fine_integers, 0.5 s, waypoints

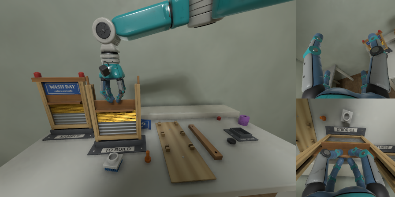R 521 -152 207, 0 -1 -100, 95 30 0, 20, tips 0 -18 123, 17 0 123, 0 15 123, -15 0 123. L 389 336 533, 93 -36 -8, -35 -93 8, 126, tips 0 73 123, 73 0 123, 0 -73 123, -73 0 123. Base. Head -34 17. Camera 154 -53 319, 79 -54 -30, -57 -82 0
52129,-15163,20668,18538,25265,-47,1956,0,-1776,12254,1707,0,12265,0,1520,12315,-1525,0,12290,38854,33571,53297,20850,-2999,19050,12610,0,7273,12311,7280,0,12308,0,-7279,12309,-7280,0,12308,0,0,0,-6007,3003

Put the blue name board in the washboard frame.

52428,-15276,29474,11114,26864,2348,3978,0,-2686,12257,2595,0,12266,0,2666,12298,-2635,0,12292,38816,33555,53314,20850,-3002,19055,12610,0,7274,12311,7282,0,12307,0,-7282,12307,-7282,0,12307,-25,0,0,-6010,3001
